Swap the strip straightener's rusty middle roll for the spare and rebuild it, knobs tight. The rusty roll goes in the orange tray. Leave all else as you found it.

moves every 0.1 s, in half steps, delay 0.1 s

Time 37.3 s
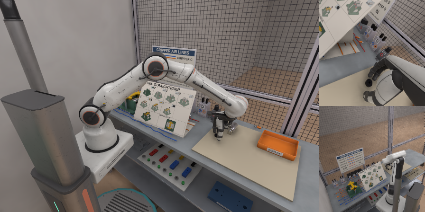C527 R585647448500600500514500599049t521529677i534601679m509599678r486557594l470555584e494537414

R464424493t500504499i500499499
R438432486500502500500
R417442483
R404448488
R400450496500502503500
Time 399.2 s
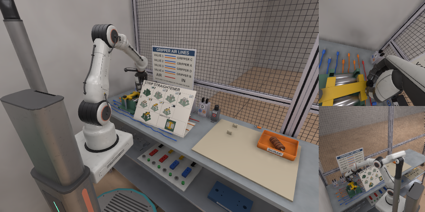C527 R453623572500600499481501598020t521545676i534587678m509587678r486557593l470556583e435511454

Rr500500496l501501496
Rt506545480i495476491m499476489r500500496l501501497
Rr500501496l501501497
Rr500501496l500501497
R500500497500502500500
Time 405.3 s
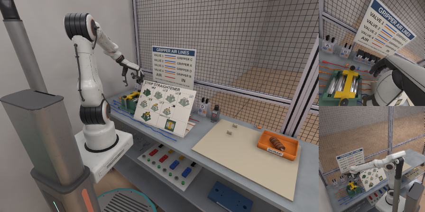C527 R446598542500600500589500545080t521516677i534617678m509617678r486557593l470555584e422502425

hold
hold
hold
hold
hold
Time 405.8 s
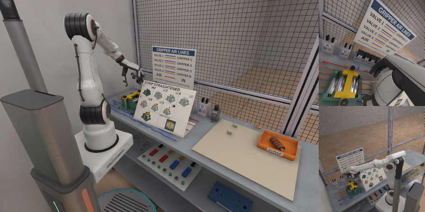C527 R446598542500600500589500545080t521516677i534617678m509617678r486557593l470555584e422502425

done
